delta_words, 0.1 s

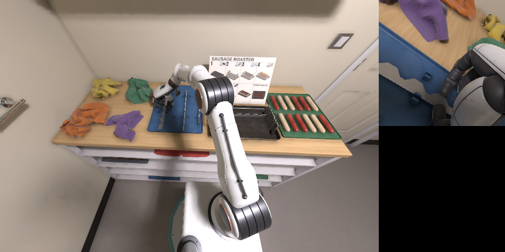R -176 669 663, 0 100 0, -100 0 4, 8, tips 25 45 155, 26 84 157, 9 64 90, -15 61 80, -31 59 73. Base. Head 3 53. Camera 1535, 0 80 60, 100 0 0

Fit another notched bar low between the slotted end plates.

R up 7 close 8t501515494i502486493m500500500r500500499l501500500 B500500500
